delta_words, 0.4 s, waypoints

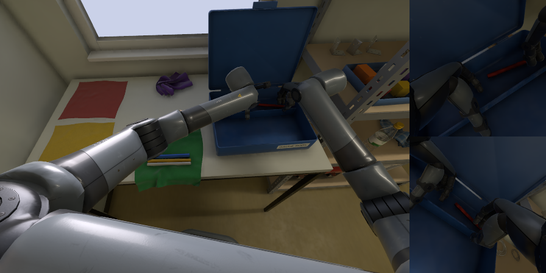R 322 523 509, -1 100 1, -10 -1 100, 22, tips 17 27 123, 25 66 124, 6 66 125, -13 40 67. L 186 568 538, 29 94 -18, -3 -17 -98, 54, tips 9 28 114, 24 -50 122, 6 -36 73, -12 -33 67. Base. Head 10 56. Camera 1397, 0 83 56, 100 0 0

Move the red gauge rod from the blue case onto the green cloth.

R left 1 away 4 tipaway 0 open 1t500500500i500501500m500500500r500499500 L right 1 tipaway 0 close 1t500501500i500500501m500500500r500499499 B500500500
